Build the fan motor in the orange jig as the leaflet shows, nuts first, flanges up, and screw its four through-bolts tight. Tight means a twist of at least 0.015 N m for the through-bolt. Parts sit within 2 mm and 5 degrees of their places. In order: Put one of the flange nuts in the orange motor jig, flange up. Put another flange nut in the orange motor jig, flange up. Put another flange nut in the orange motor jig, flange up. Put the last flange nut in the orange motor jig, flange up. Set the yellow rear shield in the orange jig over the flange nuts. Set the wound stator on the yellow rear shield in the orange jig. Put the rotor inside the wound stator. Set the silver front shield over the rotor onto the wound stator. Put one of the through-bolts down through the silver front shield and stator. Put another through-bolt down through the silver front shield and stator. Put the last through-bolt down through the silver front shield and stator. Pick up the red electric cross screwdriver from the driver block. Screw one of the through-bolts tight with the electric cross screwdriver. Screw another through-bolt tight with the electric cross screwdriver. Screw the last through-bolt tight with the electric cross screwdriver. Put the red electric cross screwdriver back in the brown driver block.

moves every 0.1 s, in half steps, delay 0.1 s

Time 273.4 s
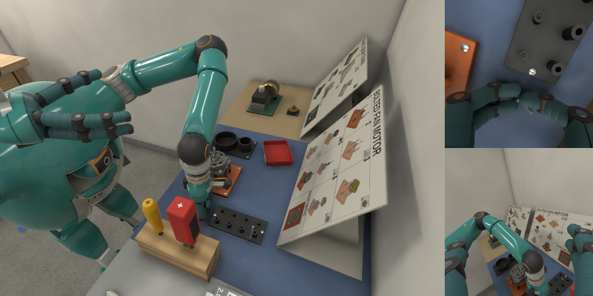C541 R451544334581509558556515419126t500425646i512574647m488574647e387582242 L480645349500600500490500400000t500509629i512494629m488492631e489558418

L500490500
L500496500t500498499i500501500
Lt500498499
hold
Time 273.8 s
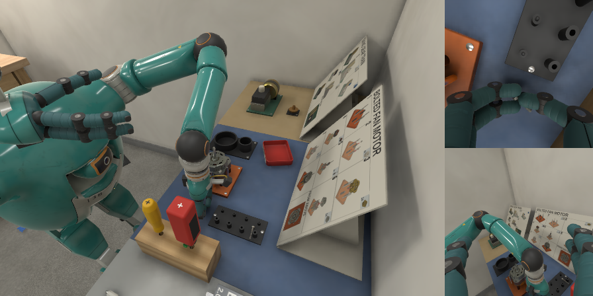C541 R451544334581509558556515419126t500425646i512574647m488574647e387582242 L479643349500600500490500400000t500508628i512495629m488495629e489558418

L500498500501500498500t500499500m500501500
L500484504503500495500
L499468509505502489500
L498468515508502479500i500501500
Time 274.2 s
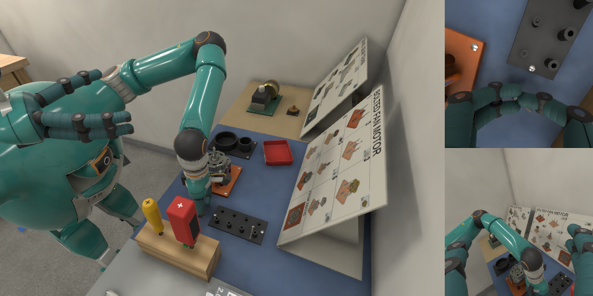C541 R451544334581509558556515419126t500425646i512574647m488574647e387582242 L480640350504600502490502401000t500508628i512495629m488495630e488555418

L496476521512502472500t500499499
L495480523515504469500m500502499e476458471
L496482521514504466500t500498499e473456467
L496482521514504466500
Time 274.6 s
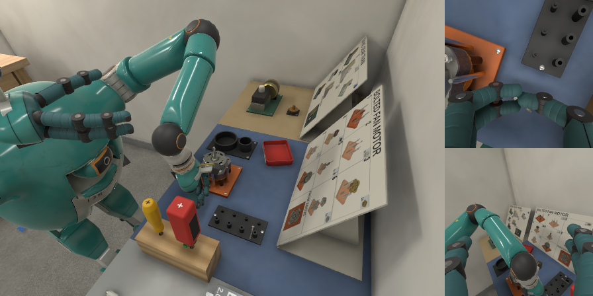C541 R451544334581509558556515419126t500425646i512574647m488574647e387582242 L479635355526596510489514401000t500507628i512496629m488495630e483546413

L497482524516504467500i500501500
L497482524517502468500
L496482521517502468500
L496482521517504468500
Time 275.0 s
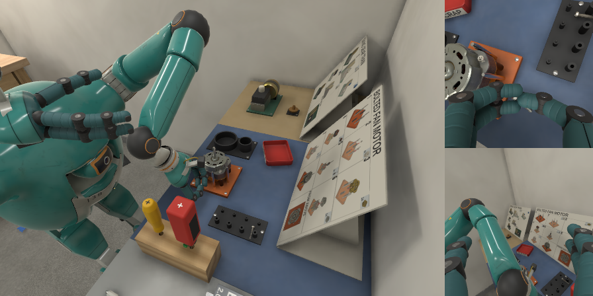C541 R451544334581509558556515419126t500425646i512574647m488574647e387582242 L479631360548585520492527404000t500507628i512496630m488495630e477540405

L498482522520504468500
L498482522519502469500
L498482522519504469500e474498455
L498484522519504469500
